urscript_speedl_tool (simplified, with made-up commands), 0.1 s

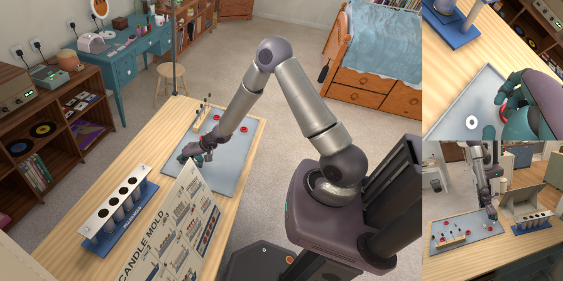R -25 833 691, 0 100 0, -98 0 20, 18, tips 17 24 107, 17 70 107, 6 43 74, -10 40 66, -21 39 59. Base. Camera 891, 5 70 72, 100 -8 0

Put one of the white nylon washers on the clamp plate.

speedl(in_tool([0.000, 0.000, 0.000, 0.00, 0.00, 0.00]), a=5)
rq_move(208)
set_thumb([0.000, 0.000, 0.000])
set_index([0.000, 0.000, 0.000])
set_middle([0.000, 0.000, 0.000])
set_ring([0.000, 0.000, 0.000])
set_little([0.000, 0.000, 0.000])
set_base([0.000, 0.000, 0.00])
